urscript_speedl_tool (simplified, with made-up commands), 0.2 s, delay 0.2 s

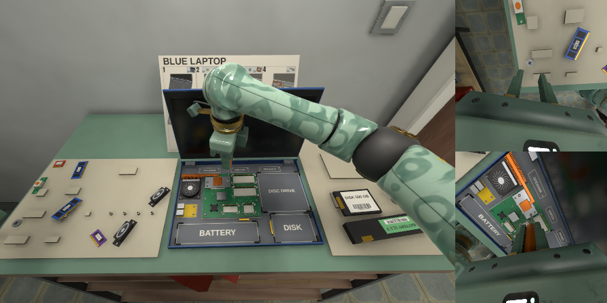R 0 398 333, 1 100 0, 26 0 96, 16. L -535 425 204, 0 100 0, 96 0 -28, 32. Base. Head -1 47. Camera 507, 0 74 68, 100 0 0

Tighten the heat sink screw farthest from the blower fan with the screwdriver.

right: speedl(in_tool([0.002, -0.004, 0.011, -0.04, -0.01, -1.88]), a=5)
right: rq_move(231)
left: speedl(in_tool([0.000, 0.000, 0.000, 0.00, 0.00, 0.00]), a=5)
left: rq_move(182)
set_base([0.000, 0.000, 0.00])
set_head([0.00, 0.00])
